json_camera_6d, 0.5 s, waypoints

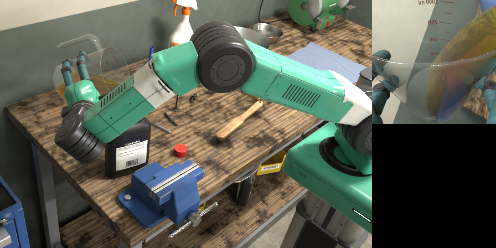R -236 -107 978, -15 -54 83, 36 75 55, 111, tips 19 -60 147, 18 67 147, -18 61 147, -18 -56 147. Camera 804, 12 -79 -61
{"arm": {"position": [-0.236, -0.107, 0.978], "rotation": [0.922, -0.379, -0.081, 0.357, 0.751, 0.555], "gripper": 0.111, "thumb": [0.019, -0.060, 0.147], "index": [0.018, 0.067, 0.147], "middle": [-0.018, 0.061, 0.147], "ring": [-0.018, -0.056, 0.147]}}

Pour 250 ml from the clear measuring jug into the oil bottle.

{"arm": {"position": [-0.235, -0.108, 0.976], "rotation": [0.926, -0.370, -0.074, 0.346, 0.756, 0.556], "gripper": 0.096, "thumb": [0.019, -0.027, 0.146], "index": [0.017, 0.022, 0.149], "middle": [-0.019, 0.011, 0.143], "ring": [-0.019, -0.007, 0.140]}}
